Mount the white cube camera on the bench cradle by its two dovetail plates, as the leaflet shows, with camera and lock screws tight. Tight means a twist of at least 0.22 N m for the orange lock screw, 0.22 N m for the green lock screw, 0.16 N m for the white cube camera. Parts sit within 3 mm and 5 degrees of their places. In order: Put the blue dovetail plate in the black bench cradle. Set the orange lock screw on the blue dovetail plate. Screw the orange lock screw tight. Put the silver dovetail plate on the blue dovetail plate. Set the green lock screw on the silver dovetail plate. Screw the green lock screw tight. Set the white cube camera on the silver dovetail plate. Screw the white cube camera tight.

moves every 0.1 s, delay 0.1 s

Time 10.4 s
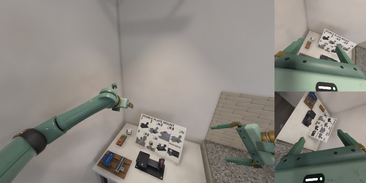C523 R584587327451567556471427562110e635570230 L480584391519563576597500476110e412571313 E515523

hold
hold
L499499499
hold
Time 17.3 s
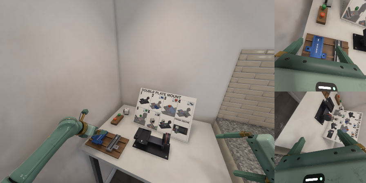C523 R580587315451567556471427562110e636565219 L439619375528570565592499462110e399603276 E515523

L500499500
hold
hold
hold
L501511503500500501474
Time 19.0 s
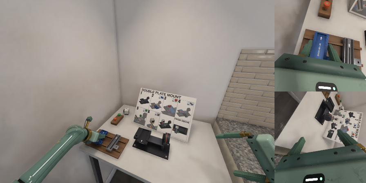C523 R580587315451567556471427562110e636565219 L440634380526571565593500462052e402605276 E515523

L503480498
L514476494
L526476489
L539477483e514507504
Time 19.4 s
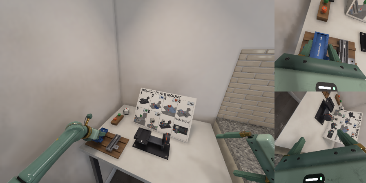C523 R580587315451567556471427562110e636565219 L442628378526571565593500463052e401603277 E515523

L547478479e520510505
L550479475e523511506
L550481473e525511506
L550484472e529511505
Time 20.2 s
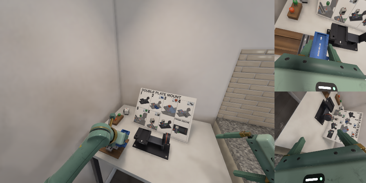C523 R580587315451567556471427562110e636565219 L483613357526571566593501462052e423612281 E515523

L539509481e528508495
L528514490e517505495
L517515497
L507510500
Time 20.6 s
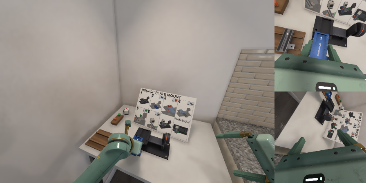C523 R580587315451567556471427562110e636565219 L500617349526571566593501462052e435616279 E515523

L502503500
hold
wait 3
L499498500
hold
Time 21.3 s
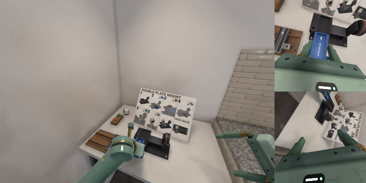C523 R580587315451567556471427562110e636565219 L502619350526571565592501462052e435616279 E515523

hold
hold
L502502499499500499500
L505505499
L504505499
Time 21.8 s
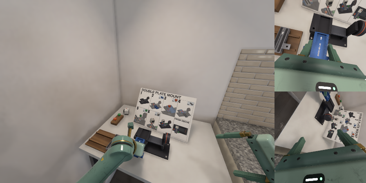C523 R580587315451567556471427562110e636565219 L502619350527571565593500462052e435616279 E515523

L502503501
L501502503
L501500504499500500500
L502500506
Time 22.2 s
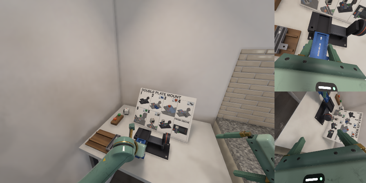C523 R580587315451567556471427562110e636565219 L504621350527571565593500462052e436616279 E515523

L503500509
L505500511
L506500514
L507499517
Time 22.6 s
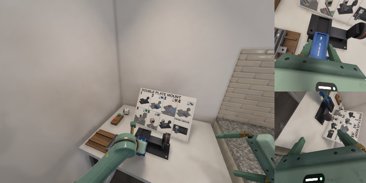C523 R580587315451567556471427562110e636565219 L505621354527572564593499462052e438614282 E515523

L508499520
L508499521
L508499521
L508499519
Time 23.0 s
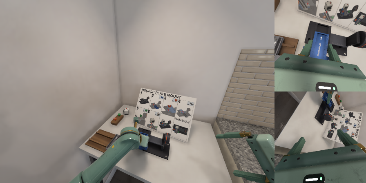C523 R580587315451567556471427562110e636565219 L509621363527572564592499462052e441611288 E515523

L506500516e509494507
L505499512
L503499509
L501499505
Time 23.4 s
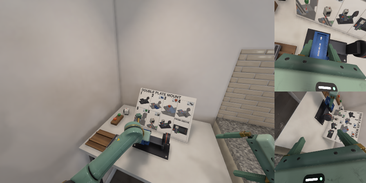C523 R580587315451567556471427562110e636565219 L512621370527572564592499462052e445608292 E515523

L500499503
hold
hold
L500500501501500500518
L500500500500500500500
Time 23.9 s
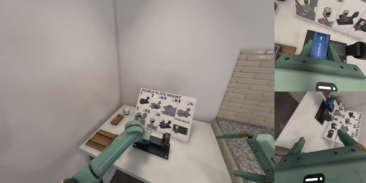C522 R580587315451567556471427562110e636565219 L512621371527572564592499462052e445607293 E515523

hold
L499497498
L497488495
L495479495500499500500
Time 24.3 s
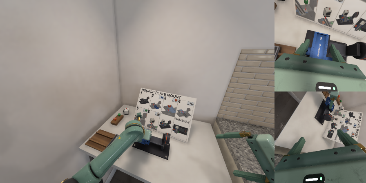C523 R580587315451567556471427562110e636565219 L512621370527572564592499462070e445607293 E515523

L488476501501497500500
L479479509502494500500
L466484520502492500500
L457489530503491500484
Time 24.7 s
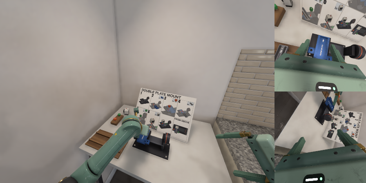C523 R580587315451567556471427562110e636565219 L505611372523571567595500468070e442605295 E515523

L453494536503491500500e481493508
L453496537503491499500
L453498537504491499500
L453501537504491500500
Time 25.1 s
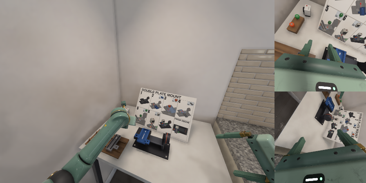C523 R580587315451567556471427562110e636565219 L487609386515569571598500480054e436602298 E515523

L453503538504492500500
L455506539504492499500
L458510538505491499500
L463515535505492500500e499490507
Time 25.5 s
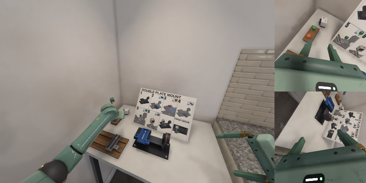C523 R580587315451567556471427562110e636565219 L467611403506565576600500492054e429596302 E515523

L475520527503494500500e505493506
L487522517502496500500
L496516508502498500500
L500505502
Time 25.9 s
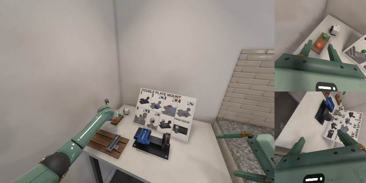C523 R580587315451567556471427562110e636565219 L455620416498561579600500502054e430593305 E515523

hold
hold
hold
hold
hold
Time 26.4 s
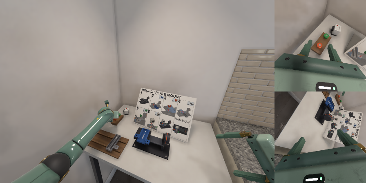C523 R580587315451567556471427562110e636565219 L455621416498560580600500503054e430593305 E515523

L501500500
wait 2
L500499499
hold
L500505502
L501514507
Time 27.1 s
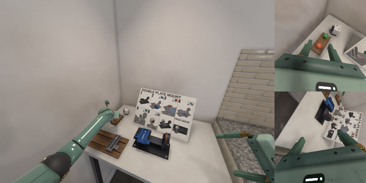C523 R580587315451567556471427562110e636565219 L455621416498560580600500503054e430593305 E515523

L501520510
L501521510
L501519508
L499515506
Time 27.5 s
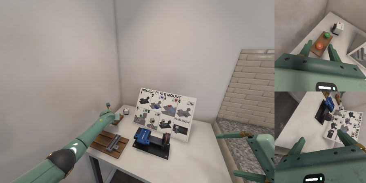C523 R580587315451567556471427562110e636565219 L456629420498560580600500502054e434590308 E515523

L500511504
L500505502
L500502500500499500460
L500500499500499500460
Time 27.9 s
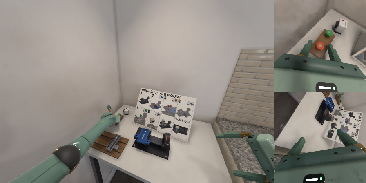C523 R580587315451567556471427562110e636565219 L456634422498560580600500502054e438588309 E515523

L500499499500500500476
hold
L500493500
L500481499
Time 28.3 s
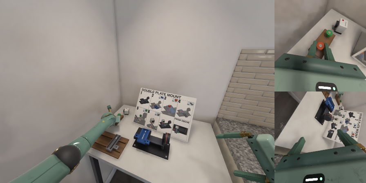C523 R580587315451567556471427562110e636565219 L456634422498560580600500503025e438588309 E515523

L504472494500502500500
L512468486500505500500
L522469475499507500500
L531471464499508500500
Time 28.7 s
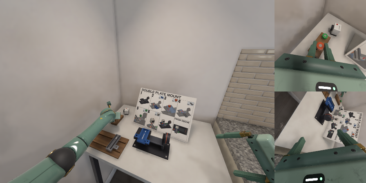C523 R580587315451567556471427562110e636565219 L458623419500560580600500500025e433590307 E515523

L537475458499509500500e495520483
L539479456499510500500
L540482455500510500500
L541484454500509500500
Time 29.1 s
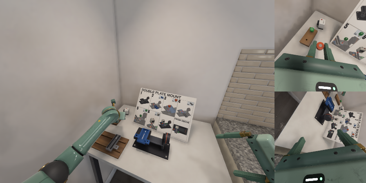C523 R580587315451567556471427562110e636565219 L473612402511561579599500486025e430599301 E515523

L541487453499509500500
L542490453500509500500e513514487
L538495457500509500500e513514487
L533502463500509500500e509512488
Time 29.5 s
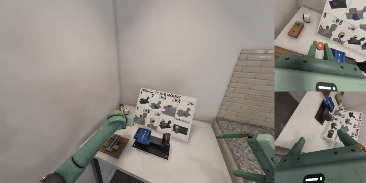C523 R580587315451567556471427562110e636565219 L491606382521560577596500473025e433605295 E515523

L524511474500508500500e503509489
L512519486500505500500
L505518494
L501509498500501500500
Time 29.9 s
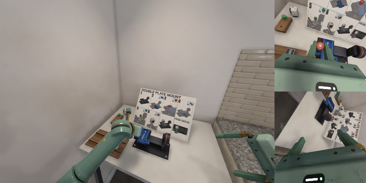C523 R580587315451567556471427562110e636565219 L501610370529560574593500463025e434609290 E515523

hold
hold
L500504499500500499500
L499509499
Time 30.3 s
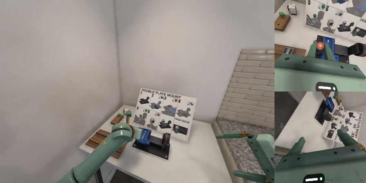C523 R580587315451567556471427562110e636565219 L501612370530560574593500462025e433610289 E515523

L499510499
L500507500
L501505501
L501504501
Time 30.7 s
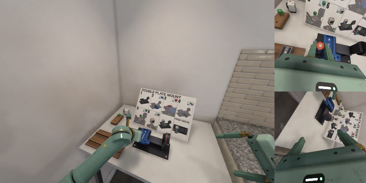C523 R580587315451567556471427562110e636565219 L501616370530560574593500462025e432610288 E515523

L500505500
L500505499500502500500
L501504499500508500500
R500500500 L501504499500513500500
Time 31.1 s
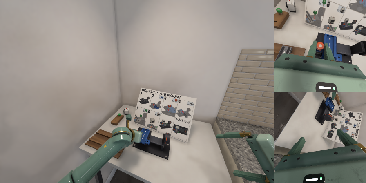C522 R580587315451567556471427562110e636565219 L501617370532560573592500460024e429610288 E515523

L501499499499510500500
L500495499499504501500
hold
hold
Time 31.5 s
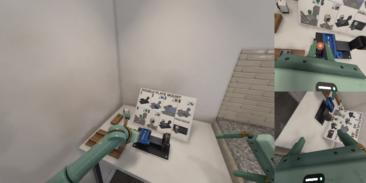C523 R580587314451567556471427562110e636565219 L501617369540560569586499450024e426607289 E515523

L500494499
hold
L500495499501500499519
L500497499
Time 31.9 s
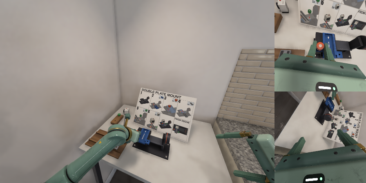C523 R580587314451567556471427562110e636565219 L501617369540561568586500450024e426607289 E515523

L500501499500500500500
L499505500
hold
hold
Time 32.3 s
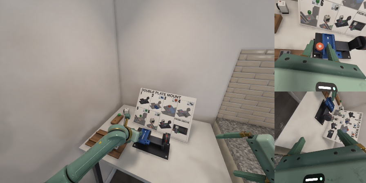C523 R580587315451567556471427562110e636565219 L502617370541560569586499450043e425607290 E515523

hold
L500500499
hold
hold
Le491491508
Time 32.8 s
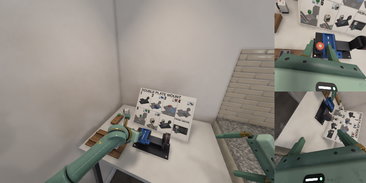C523 R580587315451567556471427562110e636565219 L502617370541560569586499450043e425607289 E515523

L500499500e481479517
Le478473521
Le480471521
Le483470519
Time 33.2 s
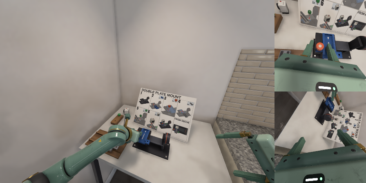C523 R580587315451567556471427562110e636565219 L502617370540560569587499450043e417597297 E515523

Le486469518
Le488469517
L499499500e491470516
Le494470514
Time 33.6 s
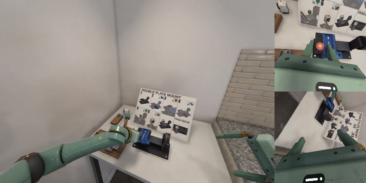C523 R580587315451567556471427562110e636565219 L502617370540560569586500450043e413587303 E515523

Le496476511
hold
hold
hold
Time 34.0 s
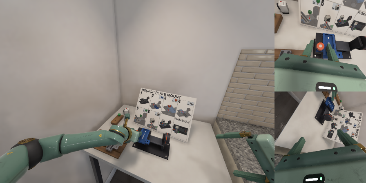C523 R580587315451567556471427562110e636565219 L501617370540560569586500450043e411578308 E515523

hold
L498489496
L496479493498498498500
L495480494489489489500
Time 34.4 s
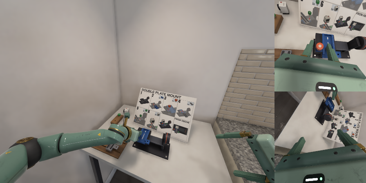C523 R580587315451567556471427562110e636565219 L501614369541560569586499450043e410577308 E515523

L497485497480479480500
L499489499477472476500
L499491500476469475505
L499494500476468476500
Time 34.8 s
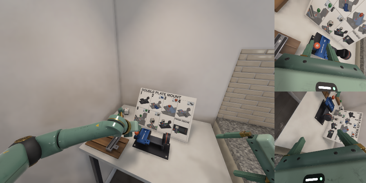C523 R580587315451567556471427562110e636565219 L500608367537568563592462487045e410576308 E515523

L499495500476467477500
L499496501477466478500
L500497501478466479500
L500498500478464480500
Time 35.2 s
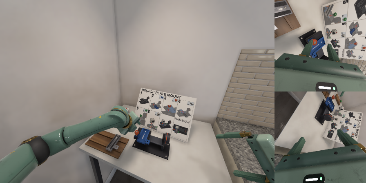C523 R580587315451567556471427562110e636565219 L499606368532577555565440547048e415578310 E515523

L500498500479463481500
L501499500480462482500
L500500500480461483500
L500500499481460484500
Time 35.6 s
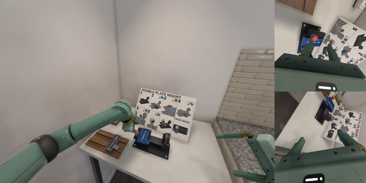C523 R580587315451567556471427562110e636565219 L500606368526586544501454589048e423577312 E515523

L500501499482460485500
L500502499482459487500
L501501499483458488500
L501501499484458489500
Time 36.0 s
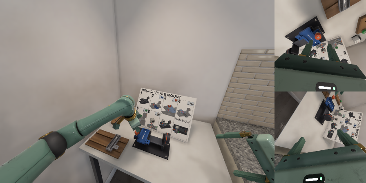C523 R580587315451567556471427562110e636565219 L500606368520591535446481582048e427576314 E515523

L501502499484458490500
L500502499485457492500
L500501499486456493500
L501501499487456494500
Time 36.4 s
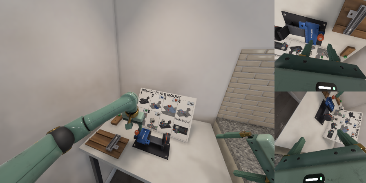C523 R580587315451567556471427562110e636565219 L500607368513596524405505532048e433573316 E515523

L501500500488456495500
L500500500488455497500
L500500499489454498500
L501500499490455499500
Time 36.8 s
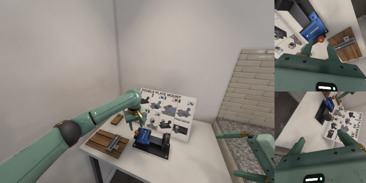C523 R580587315451567556471427562110e636565219 L500608368506599512407510463048e439567319 E515523

L500500500491456501500
L500504500493462502500
L500508499495471501500
L499506499497484501500
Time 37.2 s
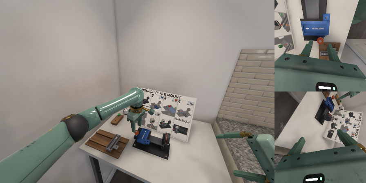C523 R580587315451567556471427562110e636565219 L501610368500600501445501416048e445562320 E515523

hold
hold
hold
hold
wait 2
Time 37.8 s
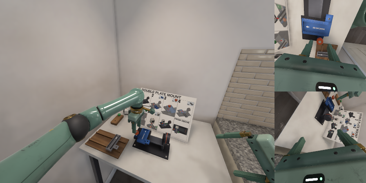C523 R580587315451567556471427562110e636565219 L500611368499600499453499412048e447562320 E515523

L499499499
hold
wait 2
L501507500501500499500
L501513501
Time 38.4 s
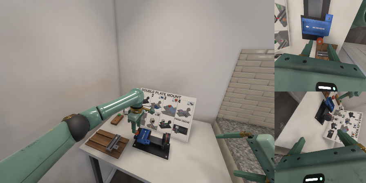C523 R580587315451567556471427562110e636565219 L500611367499600500453499412048e446562320 E515523

L500514501
L500513500
L500511500
L500508500500500500464
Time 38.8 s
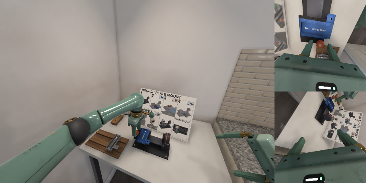C523 R580587315451567556471427562110e636565219 L500617368500600500453500412048e446565319 E515523

hold
hold
L499500500
L499500500500504500500
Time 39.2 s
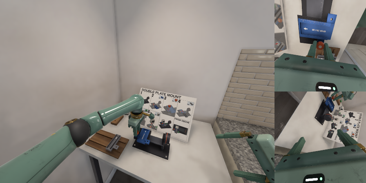C523 R580587315451567556471427562110e636565219 L501619368500600500453500412024e447566319 E515523

L500500500500524500500
L500500500501547500500
L500500500500557500500
L500500500500559500500
